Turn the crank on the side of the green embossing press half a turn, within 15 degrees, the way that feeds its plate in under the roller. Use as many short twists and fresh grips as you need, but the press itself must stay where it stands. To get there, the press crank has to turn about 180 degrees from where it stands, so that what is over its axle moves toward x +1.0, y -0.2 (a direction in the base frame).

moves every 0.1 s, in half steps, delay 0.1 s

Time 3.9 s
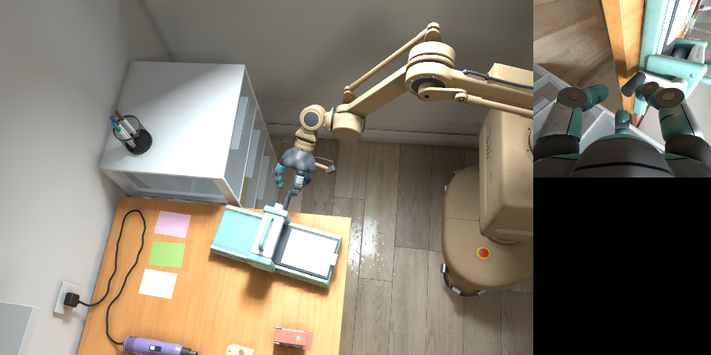C565 R466843391463557427436427475041t500469620i527515620m473515620e556742415

R491502471496500493500t500504499i495497498m505497498
R492500478496500493500t500508496i489494494m511494494
R496498485t500499501i501501501m499501501
R498498491499500498500
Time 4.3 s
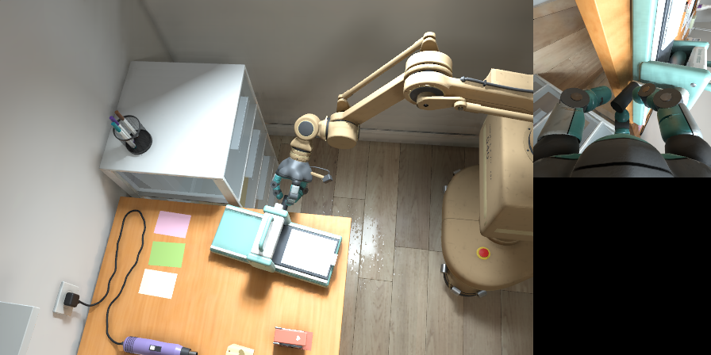C565 R463844384466557425432431477029t500474618i521512617m479512617e555744412

R503500495497502497500
R509500495495506491500
R518498493491510484500
R525496489489516478500
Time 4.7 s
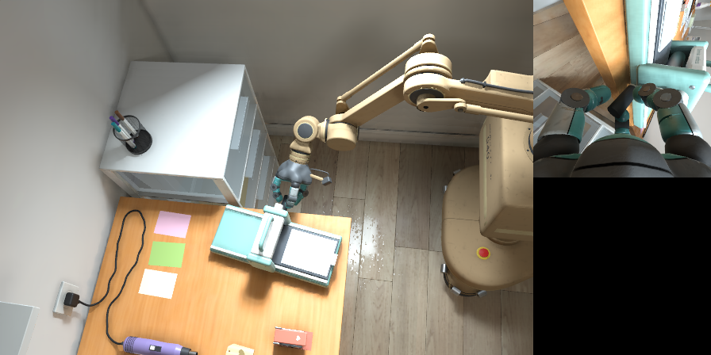C565 R464844383467557425429433480035t500472620i524514619m476514619e554744411

R530492486486520468500
R534488484484524459500m504498499
R534482484482526457500
R532476486481528456500m506496498
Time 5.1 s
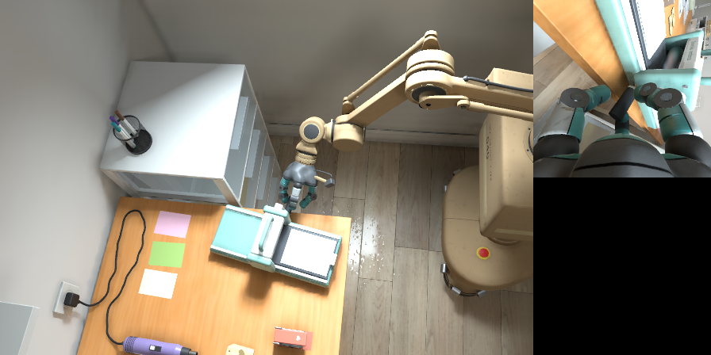C565 R470842380469557424412453501040t500472620i525514619m471517621e556739410

R528472487483528455500m508496497
R524468488483526455500m509495496
R521462490484526456500m509495496
R516460491484528456500m510494495
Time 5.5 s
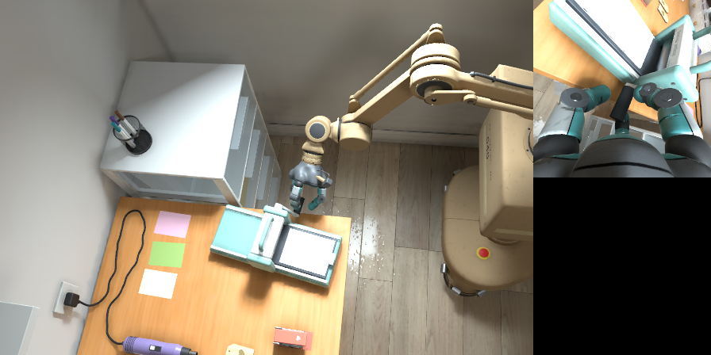C565 R475837377471556423404482522040t500472620i525514619m471517621e557734409

R510456494484528456500m511494495
R505456496484526456500m511494495
R497456500487526456500m511494495
R494456502488528458500m510494495
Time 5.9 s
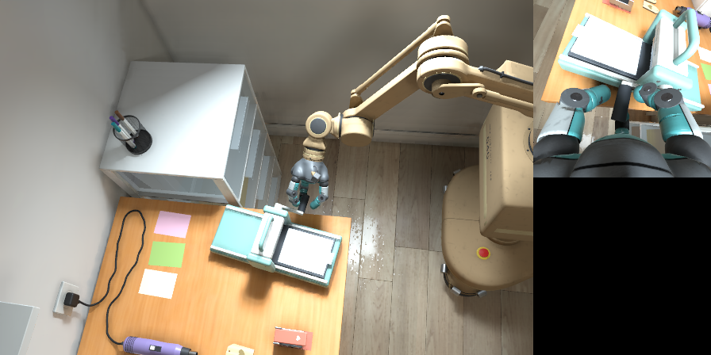C565 R477829376474556421411517541038t500472620i525514619m473515621e560727408

R488458505488528458500m509495494
R484460506487528456500m509495494
R478464508488528458500
R475466511488528458500
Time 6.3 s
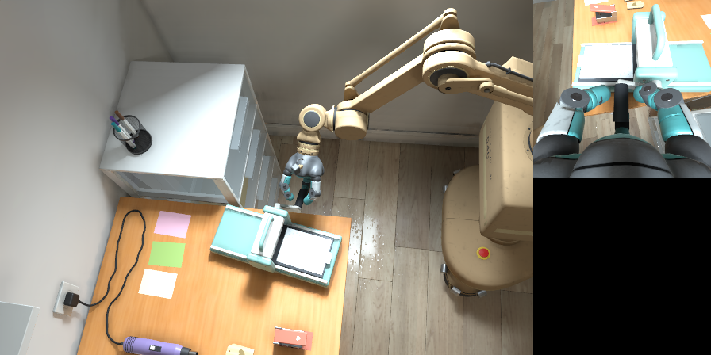C565 R474820377477557421432548555036t500472620i525514619m476514619e562722408

R471470512488528458500m507496496
R468474514488528458500
R465478514489528459500
R463484515491526461500
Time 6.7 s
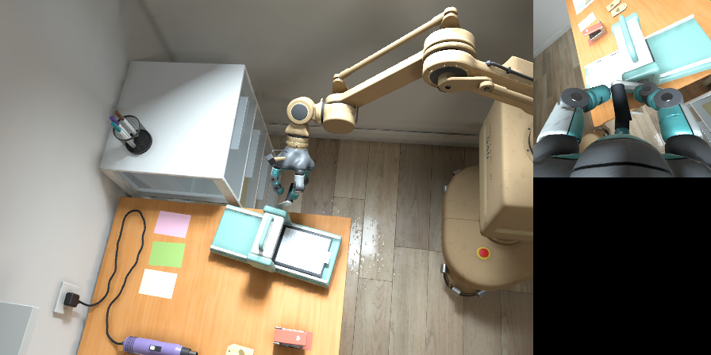C565 R468814379479557421464571561035t500472620i525514619m476514619e562723409

R468488514492522465500m506496497
R473494512494518471500
R484496509497514481500
R490498506498508491500
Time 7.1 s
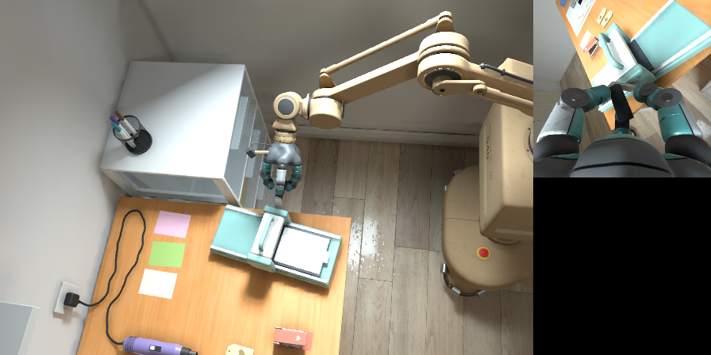C565 R461812382481558420495580559036t500472620i525514619m476514619e560727410

R494498502499504496500
Rm506496496
hold
hold
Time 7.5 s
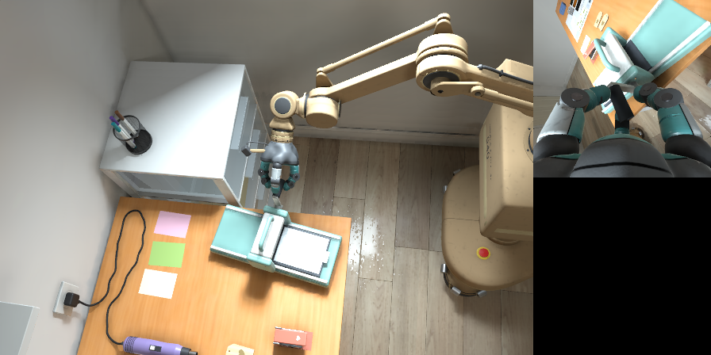C565 R460812382481558421502581559036t500472620i525514619m476514619e559728410

R507498499t500497500i503502500m503498497
R514500498t500493500i506503500m499500497
R514500507t500490500i509505500m494503498
R511500519t500489500i510506501m488507501
R517498538t500488500i511506501m485509503
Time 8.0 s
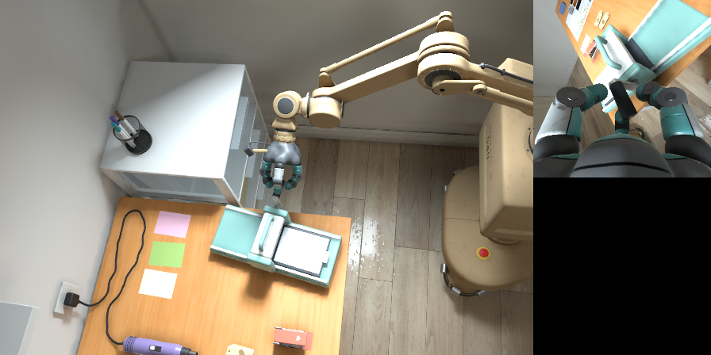C565 R462812383481558421501581559043t500466620i529517619m476514617e560727410

R524494556t500489500i510506500m486508503
R530488569t500493500
R533482574
R535474567
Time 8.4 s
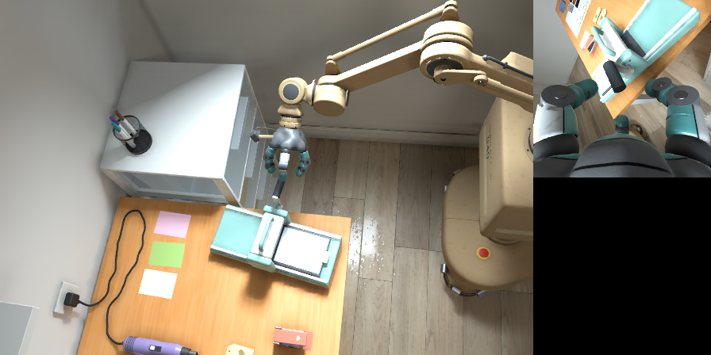C565 R466811394481558421501581559071t500453620i539523620m461522620e562724416

R532472554
R524476535
R515484518
R508492506
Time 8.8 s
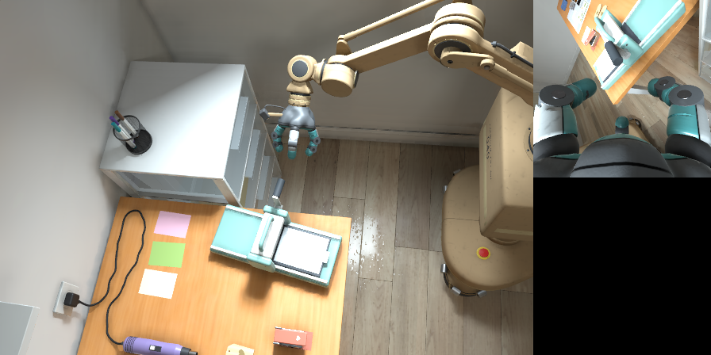C565 R473805406481558421501581559075t500452620i541524620m459524620e567718421

R501496502
hold
hold
hold
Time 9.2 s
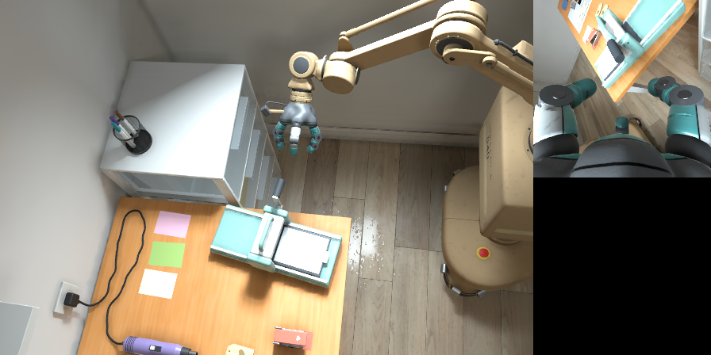C565 R474805407481558421501581559075t500452620i541524620m459524620e568718421

hold
hold
hold
hold
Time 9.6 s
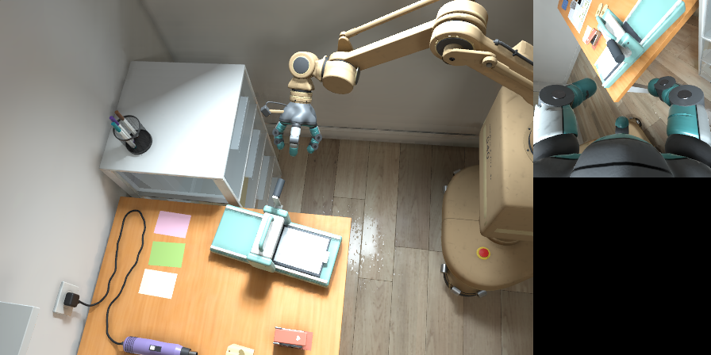C565 R474805407481558421501581559075t500452620i541524620m459524620e568718421

hold
hold
hold
hold
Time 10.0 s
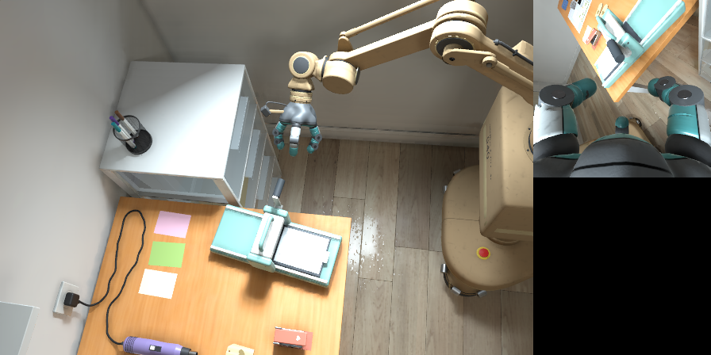C565 R474805407481558421501581559075t500452620i542524620m459524620e568718421

done
